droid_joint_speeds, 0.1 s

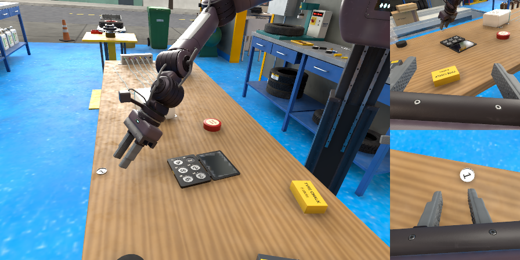R joints 38 60 -61 68 -25 -28 -78, 597 -522 842, 54 -29 -79, -48 -88 0, 36. L joints 17 70 -74 115 6 30 -157, 339 67 960, 28 -95 -13, -94 -25 -21, 110. Torso joints 816. Camera 964 -135 1228, -78 -39 -49, -48 87 7

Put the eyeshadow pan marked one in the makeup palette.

[0.35, -0.42, 0.02, -1.02, -0.12, 0.37, -0.33, 0.67, 0.00, 0.00, 0.00, 0.00, 0.00, 0.00, 0.00, 0.00, 0.000]
